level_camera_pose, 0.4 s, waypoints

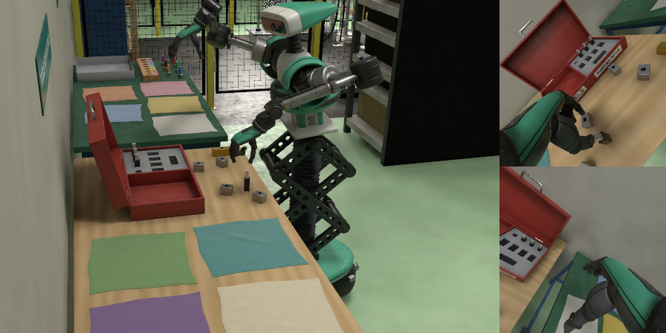R -237 576 2331, 0 100 0, -98 0 -19, 96, tips 15 -12 123, 21 106 124, 4 106 125, -13 107 122, -28 104 102. L -7 833 1910, -1 100 0, 100 1 -1, 27, tips 15 -18 125, 15 -75 126, 6 -44 74, -10 -40 66, -21 -39 59. Base. Camera 951, 1 41 91, 100 -2 0
R441644833500600500402500481096t500500500i500500500m500500500r500500500l500500500 L498708728499600500600501499027t500500500i500500500m500500500r500500500l500500500 B500500500

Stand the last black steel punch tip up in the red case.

R440644833500600500402500481096 L502716727500600501600500498027r500500499
